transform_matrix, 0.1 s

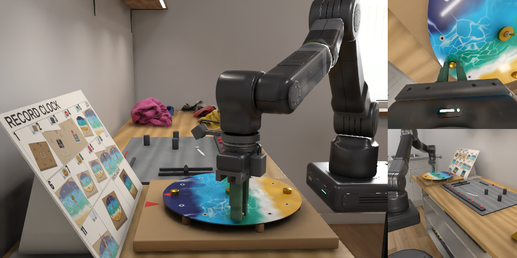R 507 499 61, 0 0 -100, -50 -87 0, 17. Base. Camera 607 1142 344, -2 -98 -19, -100 3 0
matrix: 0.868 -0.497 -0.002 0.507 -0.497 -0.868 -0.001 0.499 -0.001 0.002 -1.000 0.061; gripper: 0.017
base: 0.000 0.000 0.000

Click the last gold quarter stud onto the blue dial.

matrix: 0.868 -0.497 -0.003 0.507 -0.497 -0.868 -0.001 0.500 -0.002 0.003 -1.000 0.060; gripper: 0.030
